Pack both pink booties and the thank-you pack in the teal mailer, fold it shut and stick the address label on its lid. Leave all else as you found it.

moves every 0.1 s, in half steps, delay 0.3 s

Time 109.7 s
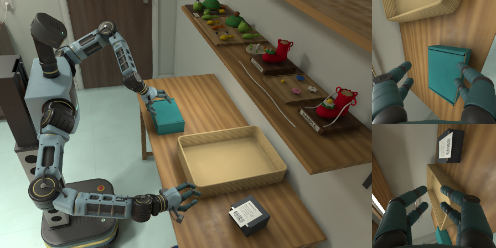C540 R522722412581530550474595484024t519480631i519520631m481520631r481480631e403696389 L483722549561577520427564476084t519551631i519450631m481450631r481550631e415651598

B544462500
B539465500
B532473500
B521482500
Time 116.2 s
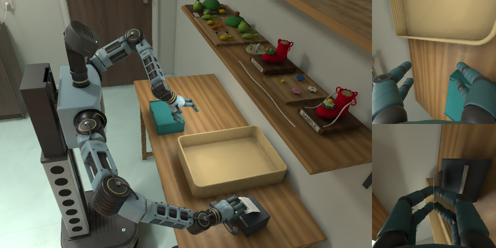C540 R567731412576531557475595481000t519494630i519506630m481505630r481494630e454682379 L515723534561577520427564476081t519548631i519451631m481452631r481549631e446651584

R434488633500464500500 L464504563472460496500i500505500r500495500
R432494635498466500500 L463506567472458498500t500495500i500505500m500506500r500495500
R433496633498466500500 L463506567472458498500t500495500i500505500m500505500r500495500
R431498633500468500500 L463506567470456497500t500495500i500505500m500505500r500495500
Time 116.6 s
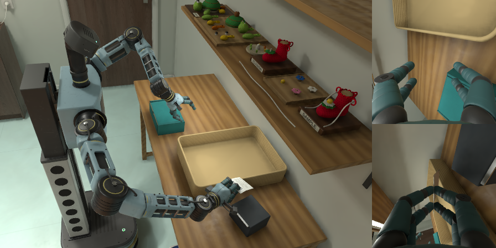C540 R559726431564531570479595477000t519494630i519506630m481505630r481494630e453682379 L512723540559578521433562459069t519542631i519457631m481458631r481543631e442652591

R431498633500468500500 L463504567470456497500t500495500i500505500m500505500r500495500
R431498633500468500500 L463504567470456495500t500495500i500505500m500505500r500495500e451512551
R431498633500468500500 L463504567472458496500t500495500i500505500m500505500r500495500
R429498633500470502500 L463504565472458496500t500495500i500505500m500505500r500495500
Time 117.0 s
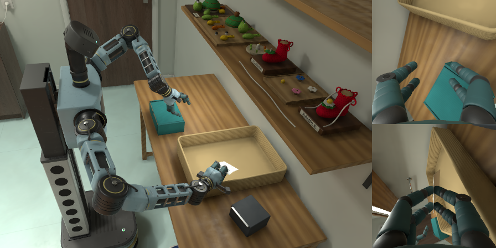C540 R549726451551532580484595473000t519494630i519506630m481505630r481494630e454682379 L507724550556580521446555436058t519537631i519462631m481464631r481538631e436654600

R429498633500470502500 L463504565472456498500t500495500i500505500m500505500r500495500
R429496633498470500500 L463506567470456497500t500495500i500505500m500505500r500495500
R431496633498470500500 L463506567470456497500t500495500i500505500m500505500r500495500
R431498633498470500500 L463506567470458497500t500495500i500505500m500505500r500495500
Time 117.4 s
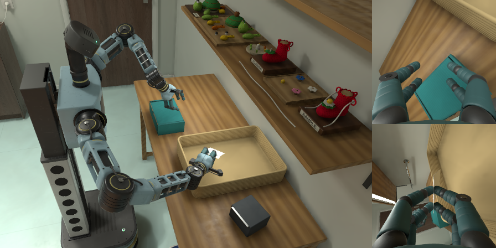C540 R538726472537532587488595470000t519494630i519506630m481505630r481494630e460681382 L501725560553582521464544418047t519531631i519468631m481469631r481533631e427657608

R431498633500470500500 L463506567472458498500t500495500i500505500m500505500r500495500
R429498633500470500500 L463504567472458496500t500494500i500505500m500505500r500495500
R429498631500470500500 L463504567472456496500t500494500i500505500m500505500r500495500
R429498631500472500500 L463504565472456496500t500495500i500505500m500505500r500495500
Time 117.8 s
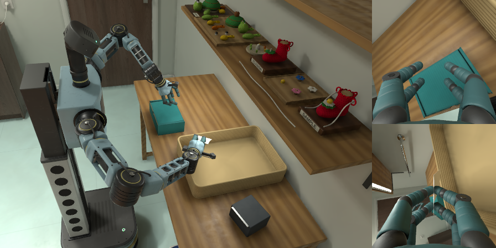C540 R527726492523533592493594468000t519494630i519506630m481505630r481494630e469681389 L496726570549585519485530406036t519525631i519473631m481474631r481527631e417661615

R431498631500472500500 L463504565472456498500t500494500i500505500m500505500r500495500
R431500631500472500500 L464504563472458498500t500494500i500505500m500505500r500495500
R431502631500470500500 L467504558474464498500t500494500i500505500m500505500r500495500
R429504631500470500500 L472504546478470497500t500494500i500505500m500505500r500495500
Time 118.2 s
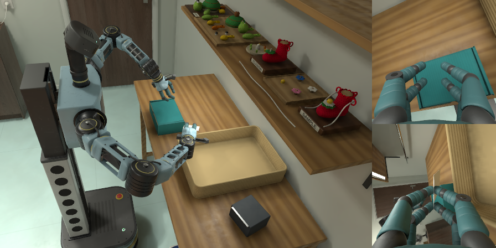C540 R516726513508533594498594467000t519494630i519506630m481505630r481494630e479681400 L490727581547587517508515401024t519519631i519478631m481480631r481522631e405667620

R429504631500472500500e554486622 L481502529486480498500t500494500i500505500m500505500r500495500
R429508629498472500500 Lt500494500i500505500m500505500r500495500
R431510627498472500500 L495500505t500494500i500505500m500505500r500495500
R436514624498474500500 Li500505500m500505500r500495500
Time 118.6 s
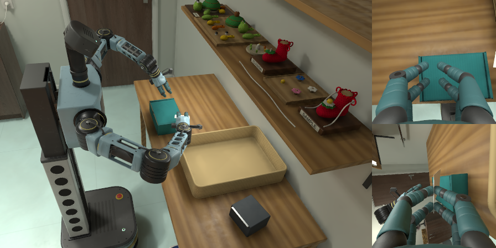C540 R506726534493534594503594467000t519494630i519506630m481505630r481494630e488682415 L486728589545588514526502404011t519511631i519484631m481485631r481516631e395671622

R440514610500476500500 Li500505500m500505500r500495500
R449514591500480500500 Li500505500m500505500r500495500
R466510559 Li500505500m500504500r500495500
Lt500497499i500503499m500502499r500497499
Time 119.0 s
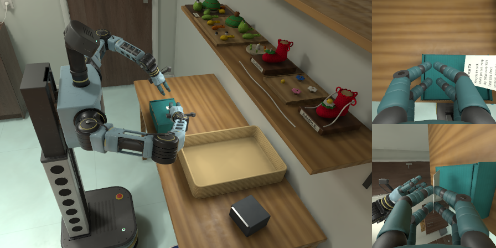C540 R495728553479534591508594466000t519494630i519506630m481505630r481494630e492681435 L485728591545588514530500404000t519505631i519489631m481491631r481511631e395672623

Lt500493497i500509496m500508496r500491496
Lt500495498i500506497m500505497r500495497
R498498498 Lt500496498m500505498
Lr500496498
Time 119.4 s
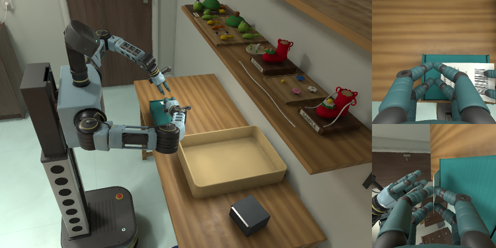C540 R490730563472534590510594467000t519494630i519506630m481505630r481494630e492683443 L485728591545588514529500404000t519505632i519492632m481494631r481507631e395672623

hold
Lt500497498i500505497m500504498
R501498496 L499498496
R501500494 Lr500496498
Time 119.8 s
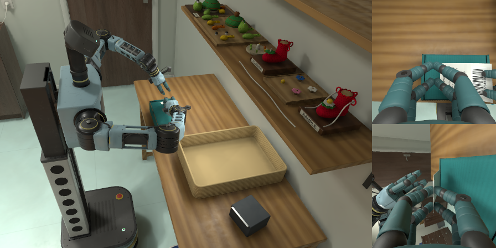C540 R490730563472534590510594467000t519494630i519506630m481505630r481494630e492683443 L485728591545588513529500404000t519504631i519492631m481494631r481507631e395672623

Lt500498499i500505498
hold
Li500504498
hold
Lm500503499
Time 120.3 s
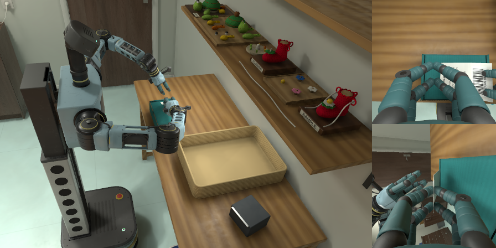C540 R490730563472534590510594467000t519494630i519506630m481505630r481494630e492683443 L485728591545588513529500404000t519504631i519492631m481494630r481507631e395672623

hold
R498512498 L501508492
R500532500498500500500 L505524481r500497499
R500546500492500497500 L509542469t500498499e539488494
R501548496483500495500 L512558459
R501544492473500492500t500509496m500485492r500518490 L512562459
R502538490463500488500 L507562467
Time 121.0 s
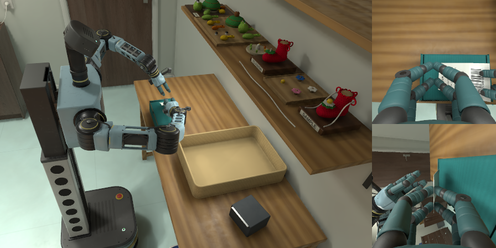C540 R490734563472535589510594466000t519494630i519506630m481505630r481494630e492685444 L486731589545588514529500404000t519504631i519492630m481494631r481507631e397671622

R502532490461500488500 L503552478r500496498
R502526490461500488500 L500542488
R501520492471500489500 L499532494
L499524496e506518501
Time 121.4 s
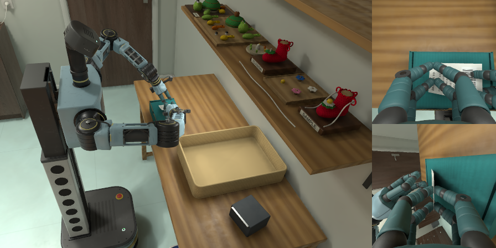C540 R490741562474550582515586452000t519494630i519506630m481505630r481494630e492677450 L488740584545588514530500404000t519505631i519492630m481494631r481507631e404671621

L499516496e502518502
Lr500497499
R501498496498500500500
Li500503499
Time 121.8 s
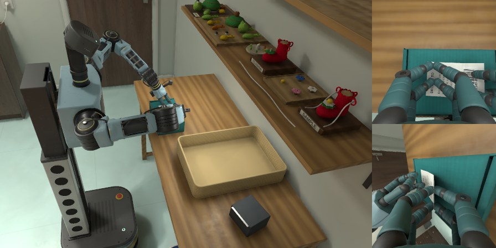C540 R490743562477561576518579442000t519494630i519505630m481505630r481494630e490670456 L488744583545588514529500404000t519505631i519492630m481494630r481507630e406673621

Lt500499499
hold
Ri500485492r500517491
Rt500504498i500493496m500493496r500508496 Lt500498499
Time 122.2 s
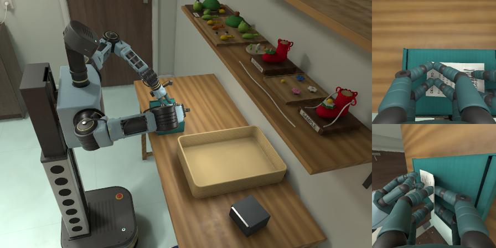C540 R490743562477562575519579441000t519494630i519505630m481505630r481494630e490669456 L488744583545588514529500404000t519505630i519492631m481494630r481507630e406673621

R500498498498500500500t500499500i500501500m500501500r500499500 L498508498m500503499
R500496500492500499500t500498500i500502500m500502500r500498500
R500496500488500496500t500496500i500504500m500504500r500495500
R500494502483500495500t500488500i500512500m500513500r500488500 Li500504498r500498499
R500494502479500493500t500481501i500519501m500522500r500483501e472448546
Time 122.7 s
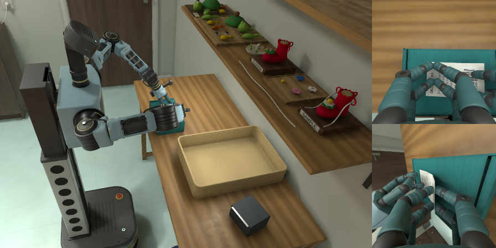C540 R490743561477562575519578440000t519493630i519507630m481507630r481493630e490668457 L488744583545588514529500404000t519505630i519492631m481493630r481506630e406673621

R498494502477500492500t500485501i500516501m500523500r500485501
R498494500475500492500i500510500m500520498
R499492494477500492500i500504500m500515498 Li500503499
R502492490477500492500i500503500
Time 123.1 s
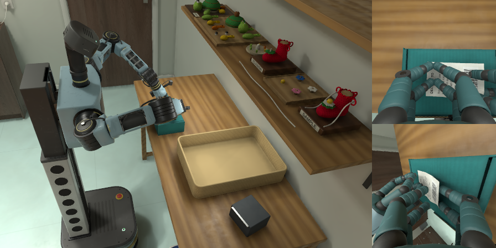C540 R490743562479570568521571433029t519477631i519522631m481522631r481479631e486662463 L488744583545588513529500404000t519505630i519492630m481494630r481507630e406673621

R502494488483500495500m500510500
Rm500508500
R502498490m500507501
Rm500499501
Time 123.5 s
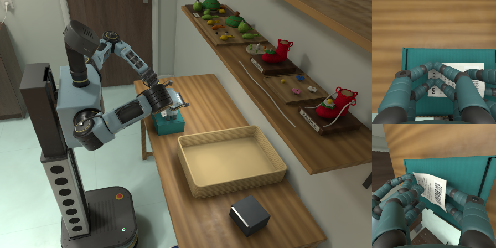C540 R490742562482578560523563425035t519474631i519526631m481530629r481475631e481655469 L487744583545588513529499404000t519505630i519492630m481495629r481508630e406673621

Rm500496502
Rm500495502
Rm500494501 Lr500497499
Rm500495500
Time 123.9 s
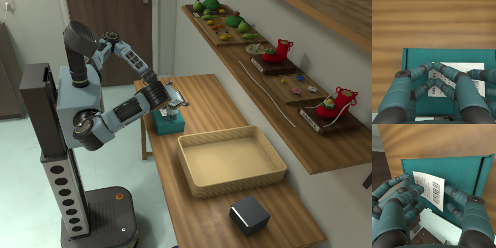C540 R491742561482580558523560424036t519474631i519526631m481533630r481475631e480654470 L487744583545588513529499404000t519505630i519492630m481495630r481508630e406674621

hold
R500500502
hold
Rm500499500 Lm500501500
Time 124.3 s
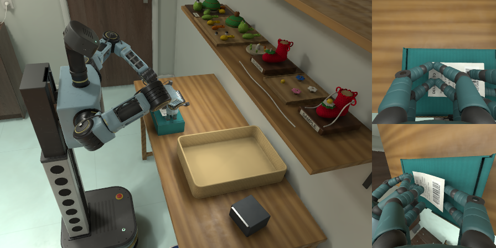C540 R491742561482580558523560424036t519474631i519526631m481527631r481475631e480654470 L487744583545588513529499404000t519505630i519492630m481495629r481508630e406674621

hold
hold
R506494477 L500500500
R514486452502500500500t500494500i500506500m500506500r500494500 L501494494
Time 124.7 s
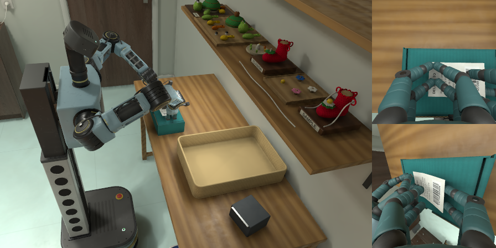C540 R491742561482580558523560424036t519474631i519526631m481526631r481475631e480654470 L487744583545588513529499404000t519505630i519492630m481495629r481508630e406674621

R522470424t500493500i500507500m500507500r500492500 L505486479
R527456407r500493500e511458417 L511480457
R531440392502500500500e503448405 L518480436m500501499
R530432385 L520488422
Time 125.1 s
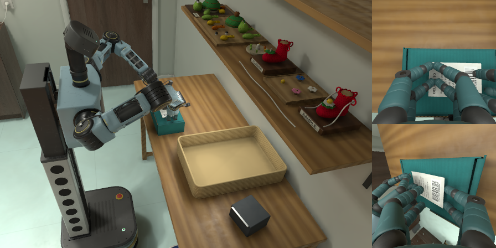C540 R492741556482579558523561424043t519470631i519530631m481530631r481471631e482652465 L488744582545589513530499404000t519505630i519492630m481495630r481508630e406673621

R529432391e494460396 L520502426i500504499
R524440409e497476404 L516514440m500502499
R516460438 L510518459t500501500i500501499m500499500r500499500
R508478465 L505516479t500507501i500496500m500494501r500505501
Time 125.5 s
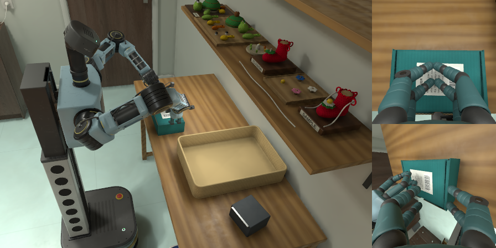C540 R497731540483579559523562425049t519468631i519533631m481533631r481467631e482644449 L491742572545588514530500404000t519505630i519492630m481494630r481508630e416671618

L502512490t500513500i500490500m500488501r500511501
Lt500512500i500490501
Lt500507500m500489501r500510501
Li500497500m500490502r500509502
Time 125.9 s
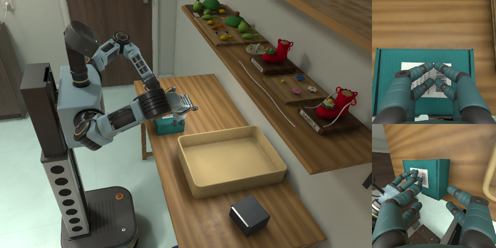C540 R500726532482579559523562425049t519467631i519533631m481533631r481467631e481642441 L492744567545588514530500404006t519511631i519489630m481491630r481510630e421671616

Li500499500m500491502
Lt500504500i500496500m500487502r500512502
Lt500503500i500497500m500486503r500513503
Lm500486503r500513503
Lm500488503r500511503
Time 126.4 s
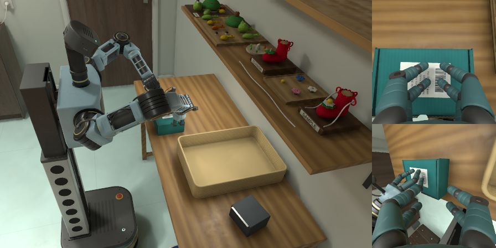C540 R500726532482579559523562425049t519467631i519533631m481533631r481467631e482642441 L492744567545588514529500404020t519518631i519482631m481485629r481515629e421671615

Lt500504500i500496500m500486502r500514502
Lm500486502r500514502
Lt500503500r500513501
Lm500489501r500511501
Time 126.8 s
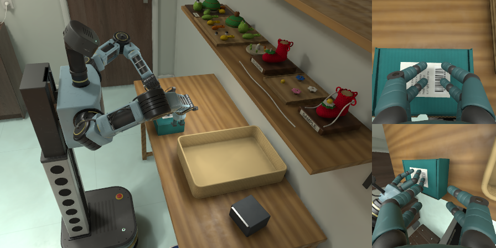C540 R499726532482579559523562425049t519467631i519533631m481533631r481467631e482642441 L492744567545588513529500404025t519521631i519479631m481479631r481521631e421671615

Lt500504500i500496500m500486501r500513500
Li500496500
Lt500503500
Lr500500501
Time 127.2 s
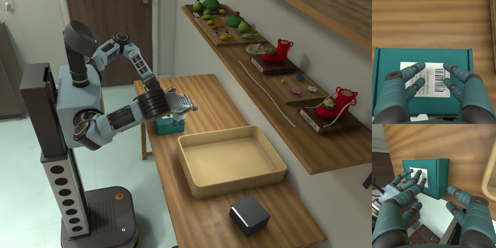C540 R500726532482579559523562425049t519467631i519533631m481533631r481467631e482642441 L492744567545588514529500404032t519525631i519476631m481473631r481529631e422671615

L497508504r500492500
Lm500491501r500490500
L497506506r500489499
L497492506m500493501r500490499
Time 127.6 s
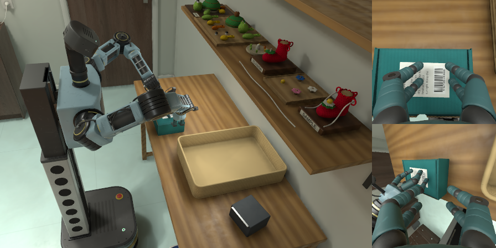C540 R500726532482579559523562425049t519467631i519533631m481533631r481467631e482642441 L493744567545588514529500404039t519528631i519472631m481470631r481538631e422671615

L493474507r500492499
L485454516m500496501r500493499
L472436526m500505500r500499500
L453426543m500508499r500502500
